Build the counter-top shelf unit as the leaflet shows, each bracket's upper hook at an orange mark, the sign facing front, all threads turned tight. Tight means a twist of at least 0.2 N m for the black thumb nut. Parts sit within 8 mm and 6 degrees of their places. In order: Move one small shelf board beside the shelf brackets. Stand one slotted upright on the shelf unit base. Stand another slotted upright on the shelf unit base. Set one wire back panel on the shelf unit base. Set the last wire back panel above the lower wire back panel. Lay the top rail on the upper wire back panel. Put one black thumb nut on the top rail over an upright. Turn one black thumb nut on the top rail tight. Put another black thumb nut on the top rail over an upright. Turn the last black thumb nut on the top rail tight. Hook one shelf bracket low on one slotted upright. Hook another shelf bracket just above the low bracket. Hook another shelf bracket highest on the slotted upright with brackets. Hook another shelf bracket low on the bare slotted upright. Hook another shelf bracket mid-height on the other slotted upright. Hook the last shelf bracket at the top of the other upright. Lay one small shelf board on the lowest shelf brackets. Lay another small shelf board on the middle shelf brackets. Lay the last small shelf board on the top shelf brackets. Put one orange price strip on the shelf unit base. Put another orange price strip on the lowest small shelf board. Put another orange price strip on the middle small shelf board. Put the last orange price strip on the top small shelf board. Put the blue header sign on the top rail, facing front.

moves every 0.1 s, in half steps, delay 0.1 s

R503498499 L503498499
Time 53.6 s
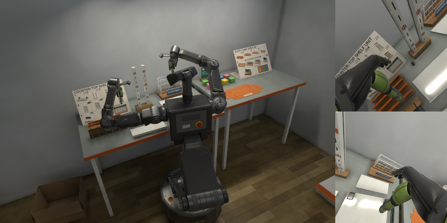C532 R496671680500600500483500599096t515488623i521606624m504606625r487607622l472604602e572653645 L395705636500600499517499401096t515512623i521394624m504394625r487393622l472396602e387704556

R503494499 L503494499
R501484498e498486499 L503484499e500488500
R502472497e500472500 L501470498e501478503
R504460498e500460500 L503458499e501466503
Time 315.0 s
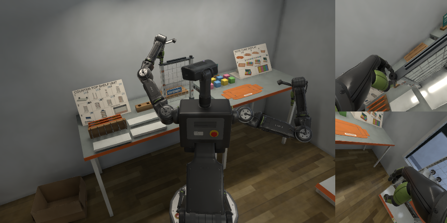C532 R692691568505600507559491580042t515518624i524575625m506575625r490540566l479539559e668698492 L479646668499600500532500405009t511470624i521436625m506456569r490458561l479459556e454638589

Lt499482497i501516496
Li500516496
Lt496497500i503503500
Lt496501500i505499500
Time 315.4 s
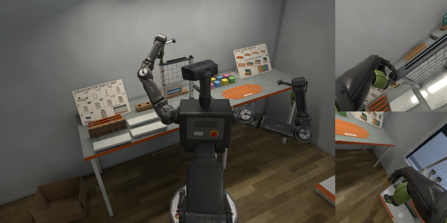C532 R692691568505600507559491580042t515518624i524575625m506575625r490540566l479539559e668698492 L479646668499600500532500405001t502465624i528440626m506456569r490458561l479459556e454638589

Lt496502500
Lt500504499i500495499
L498500499t508507500i493493500
Lt514508500i486492500
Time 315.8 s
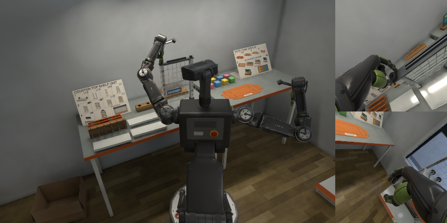C532 R692691568505600507559491580042t515518624i524575625m506575625r490540566l479539559e668698492 L479646668499600500532500405006t500467624i530437625m506456569r490458561l479459556e454639589

Lt516506500i486495500
Lt511500499i491501499
Lt505492498i497509498
Lt501486497i501515497
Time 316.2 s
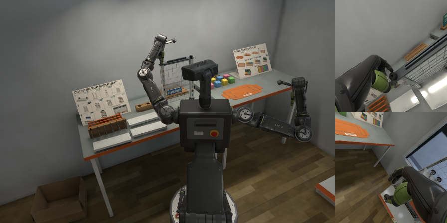C532 R692691568505600507559491580042t515518624i524575625m506575625r490540566l479539559e668698492 L479646668499600500532500405014t517473624i515432625m506456569r490458561l479459556e454639589

Lt497486497i502515497
hold
Lt497487497i503514496
Lt497486497i504514496
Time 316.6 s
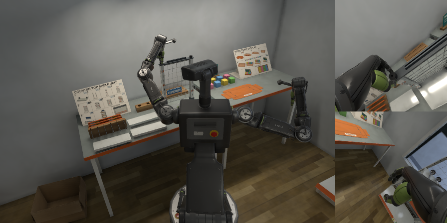C532 R692691568505600507559491580042t515518624i524575625m506575625r490540566l479539559e668698491 L479646668499600500532500405009t515470624i515436625m506456569r490458561l479459556e454638589

Lt497485497i505514496
Lt497484497i505515496
Lt498483497
Lt499483497i501516496
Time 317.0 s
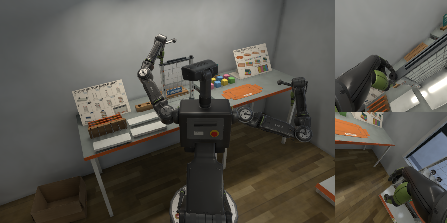C532 R692691568505600507559491580042t515518624i524575625m506575625r490540566l479539559e668698492 L479646668499600500532500405006t509468624i523437626m506456569r490458561l479459556e454638589

hold
Lt496497500i503504500
Lt496500500i504501499
Lt495502500i505499499
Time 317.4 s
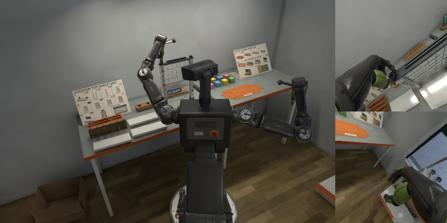C532 R692691568505600507559491580042t515518624i524575625m506575625r490540566l479539559e668698492 L479646668499600500532500405002t502465625i527440626m506456569r490458561l479459556e454638589

Lt498503499i502497499
Lt504506500i496493500
Lt512508500i489492500
Lt516507500i485494500
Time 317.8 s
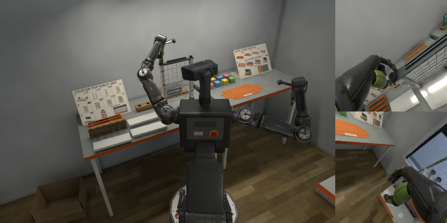C532 R692691568505600507559491580042t515518624i524575625m506575625r490540566l479539559e668698492 L479646668499600500532500405008t502469624i528435625m506456569r490458561l479459556e453639589

Lt514502499i489498500
Lt508495498i495506499
Lt503488498i500513498
Lt501485497i502516497
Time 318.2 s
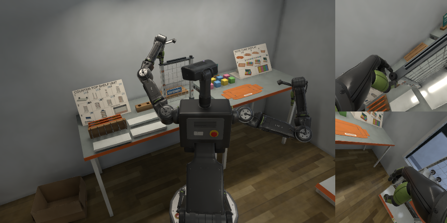C532 R692691568505600507559491580042t515518624i524575625m506575625r490540566l479539559e668698492 L479646668499600500532500405010t517470623i515435625m506456569r490458561l479459556e454639589

Lt497487497i502514497
hold
Lt496487497i503514496
Lt496486497i504514496
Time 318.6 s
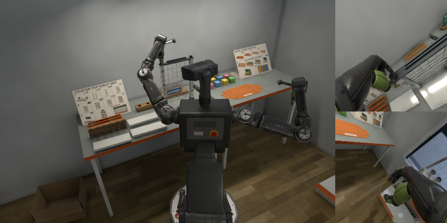C532 R692691568505600507559491580042t515518624i524575625m506575625r490540566l479539559e668698491 L479646668499600500531500405009t515470624i515436626m506456569r490458561l479459556e454638589

Lt496485497i505515496
Lt497484496i505515495
Lt498483496i503516495
Lt500483497i501516495
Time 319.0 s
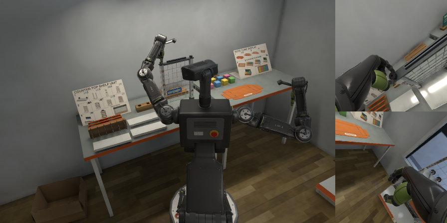C532 R692691568505600507559491580042t515518624i524575625m506575625r490540566l479539559e668698492 L479646668499600500532500405006t508468624i523437626m506456569r490458561l479459556e454638589

Lt502483497
Lt496498500i503502500
Lt495501500i504500500
Lt496503500i504499500
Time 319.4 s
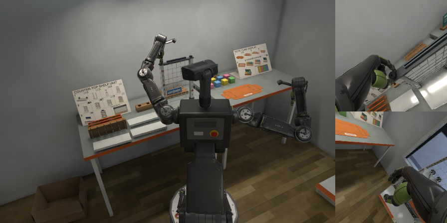C532 R692691568505600507559491580042t515518624i524575625m506575625r490540566l479539559e668698492 L479646668499600500532500405003t501465624i529439626m506456569r490458561l479459556e454638589

Lt501505500i499496500
Lt509508500i492492500
Lt515508500i485493500
Lt515505500i486495500
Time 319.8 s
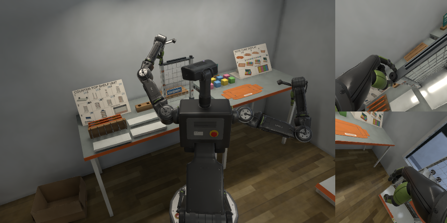C532 R692691568505600507559491580042t515518624i524575625m506575625r490540566l479539559e668698492 L479646668499600500532500405013t508472624i523432626m506456569r490458561l479459556e453639589

Lt509498499i492502499
Lt504490498i498510498
Lt501485497i502516497
Lt498486497i503515497
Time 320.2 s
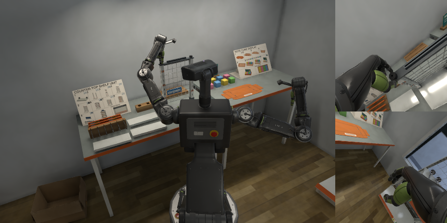C532 R692691568505600507559491580042t515518624i524575625m506575625r490540566l479539559e668698492 L479646668499600500531500405010t517471624i515434625m506456569r490458561l479459556e454639589

Lt497486497
Li503514496
Lt497485496i503515495
Lt497484496i504515495
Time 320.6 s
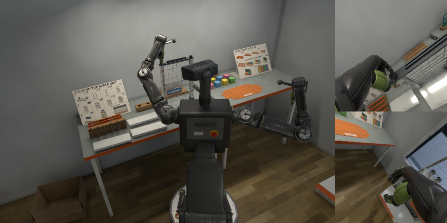C532 R692691568505600507559491580042t515518624i524575625m506575625r490540566l479539559e668698492 L479646668499600500532500405010t514470624i517435626m506456569r490458561l479459556e454638589

Lt497483496i504516495
Lt498482497
Lt500482497i501516496
Li499516496
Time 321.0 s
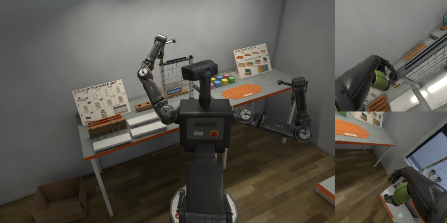C532 R692691568505600507559491580042t515518624i524575625m506575625r490540566l479539559e668698491 L479646668499600500531500405005t507467624i524437626m506456569r490458561l479459556e454638589

Lt496497500i503504500
Lt495500499i504501499
Lt495502500i504499499
Lt499503499i501497499
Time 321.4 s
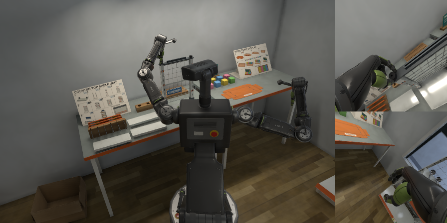C532 R692691568505600507559491580042t515518624i524575625m506575625r490540566l479539559e668698492 L479646668499600500532500405003t501466624i530439626m506456569r490458561l479459556e454639589

Lt506507500i494493500
L498500499t514508500i488492500
Lt516507500i485494500
Lt512501500i490500500
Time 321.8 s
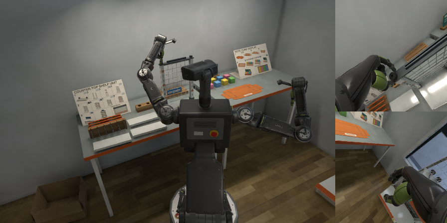C532 R692691568505600507559491580042t515518624i524575625m506575625r490540566l479539559e668698492 L479646668499600500532500405013t509472624i522432625m506456569r490458561l479459556e453639589

Lt506493499i496507499
Lt502486497i501514497
Lt500485497i502516497
Lt497487497
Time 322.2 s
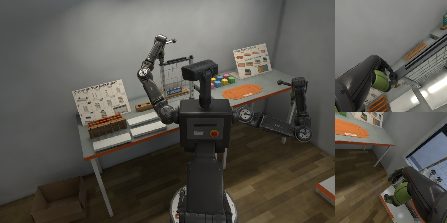C532 R692691568505600507559491580042t515518624i524575625m506575625r490540566l479539559e668698492 L479646668499600500532500405010t517470624i515435625m506456569r490458561l479459556e453639589

Lt496487497
Lt496486496i504514496
Lt497485496i505514495
Lt497484496i505515495
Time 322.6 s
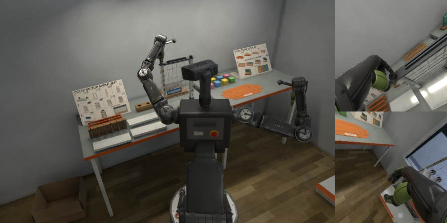C532 R692691568505600507559491580042t515518624i524575625m506575625r490540566l479539559e668698491 L479646668499600500532500405009t513470624i517436626m506456569r490458561l479459556e453639589

Lt498483496i504515495
Lt499483497i502515496
Lt501483497i501515496
Li498515496
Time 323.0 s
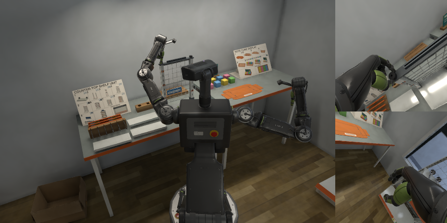C532 R692691568505600507559491580042t515518624i524575625m506575625r490540566l479539559e668698492 L479646668499600500532500405003t504465624i526440626m506456569r490458561l479459556e453639589

Lt496499500i503501500
Lt495502500i504498500
Lt497504500i503497499
Lt503506500i498494500
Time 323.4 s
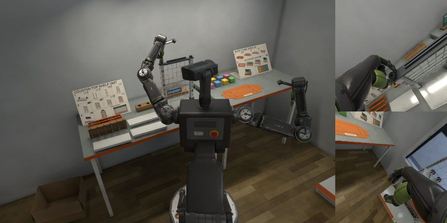C532 R692691568505600507559491580042t515518624i524575625m506575625r490540566l479539559e668698492 L479646668499600500532500405003t500466624i531439625m506456569r490458561l479459556e453639589

Lt510508500i490492500
Lt515507500i485493500
Lt514503500i488497500
Lt508497499i493504499
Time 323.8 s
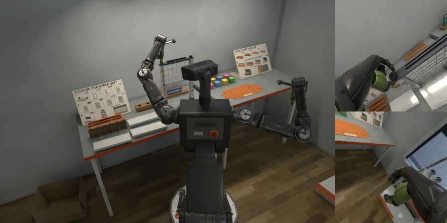C532 R692691568505600507559491580042t515518624i524575625m506575625r490540566l479539559e668698492 L479646668499600500532500405015t514473624i517431625m506456569r490458561l479459556e453639589

Lt503489498i499512498
Lt501485497i501516497
Lt498487497i502514497
Lt497487497
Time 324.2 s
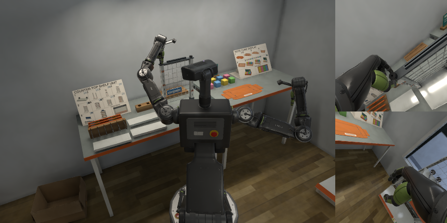C532 R692691568505600507559491580042t515518624i524575625m506575625r490540566l479539559e668698492 L479646668499600500531500405009t516470624i515436625m506456569r490458561l479459556e453639589

Li504514496
Lt497486497
Lt497485496i505514495
Lt497484496i504515495
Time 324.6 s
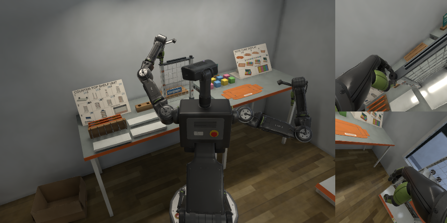C532 R692691568505600507559491580042t515518624i524575625m506575625r490540566l479539559e668698491 L479646668499600500532500405008t512469624i519436626m506456569r490458561l479459556e453639589

Lt498483497i504515496
Lt500482497i502515496
Lt502483497i500516496
Lt496498500i503503500
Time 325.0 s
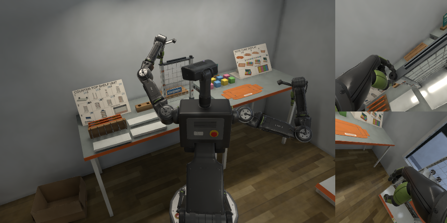C532 R692691568505600507559491580042t515518624i524575625m506575625r490540566l479539559e668698492 L479646668499600500532500405002t504465624i528439626m506456569r490458561l479459556e453639589

Lt495501500i503500500
Lt496502500i503498500
Lt500504500i499495500
Lt507507500i493492500
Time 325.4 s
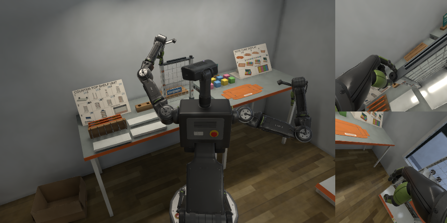C532 R692691568505600507559491580042t515518624i524575625m506575625r490540566l479539559e668698492 L479646668499600500532500405004t500467624i531438626m506456569r490458561l479459556e453639589

Lt514508500i486492500
Lt516506500i486495500
Lt511500499i491501499
Lt505492498i497509498
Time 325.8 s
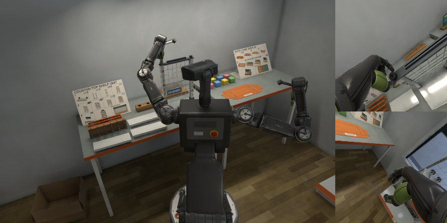C532 R692691568505600507559491580042t515518624i524575625m506575625r490540566l479539559e668698492 L479646668499600500531500405015t514474624i517431626m506456569r490458561l479459556e453639589

Lt501485497i501515497
Lt497485497i502515497
hold
Li503514496
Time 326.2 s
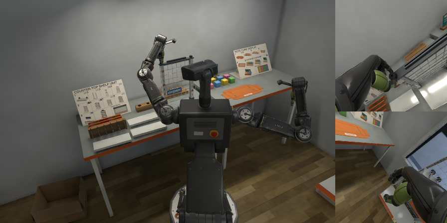C532 R692691568505600507559491580042t515518624i524575625m506575625r490540566l479539559e668698492 L479646668499600500531500405009t515470624i515435626m506456569r490458561l479459556e453639589

Lt497486496i504515495
Lt497485496i505515495
Lt497484496i505515495
Lt497483497i504516496
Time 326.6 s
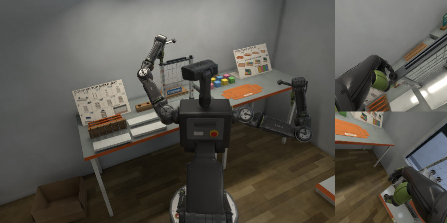C532 R692691568505600507559491580042t515518624i524575625m506575625r490540566l479539559e668698492 L479646668499600500532500405008t510469624i522436625m506456569r490458561l479459556e453639589

Lt499482497i502516496
Lt501482497i500516496
Lt496496500i503504500
Lt495499500i503501500
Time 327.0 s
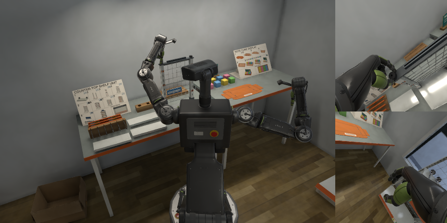C532 R692691568505600507559491580042t515518624i524575625m506575625r490540566l479539559e668698492 L479646668499600500532500405002t503465624i528439626m506456569r490458561l479459556e453639589

Lt495502499i504499499
Lt498503499i501497499
Lt505506500i496494500
Lt512508500i489492500
